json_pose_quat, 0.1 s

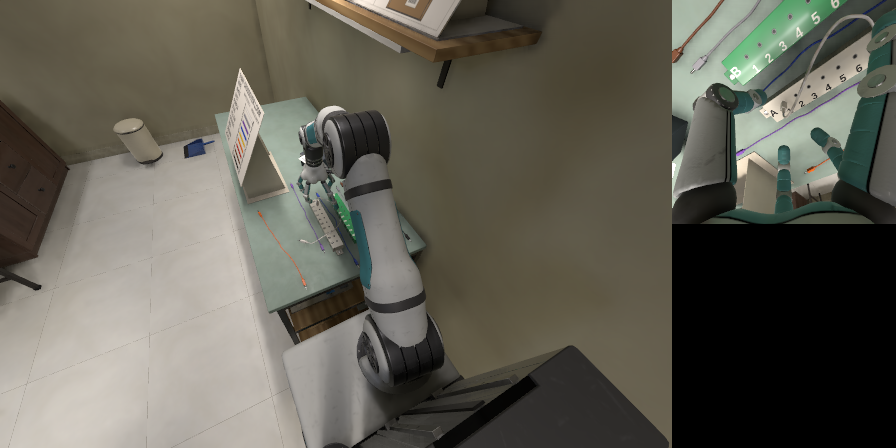R 683 -76 97, 0 0 -100, 2 100 0, 74, tips 0 -45 147, 113 -36 129, 26 36 147, -27 37 147, -113 -37 129. Base. Head -25 51. Camera 12 154 780, 57 -27 -78, -42 -91 0
{"arm": {"position": [0.683, -0.076, 0.097], "rotation": [0.001, -0.009, -1.000, -0.001], "gripper": 0.074, "thumb": [0.000, -0.045, 0.147], "index": [0.113, -0.036, 0.129], "middle": [0.026, 0.036, 0.147], "ring": [-0.027, 0.037, 0.147], "little": [-0.113, -0.037, 0.129]}, "base": [0.000, 0.000, 0.000], "head": [-0.438, 0.893]}

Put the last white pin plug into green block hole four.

{"arm": {"position": [0.682, -0.076, 0.107], "index": [0.113, -0.037, 0.130], "ring": [-0.027, 0.037, 0.146]}}
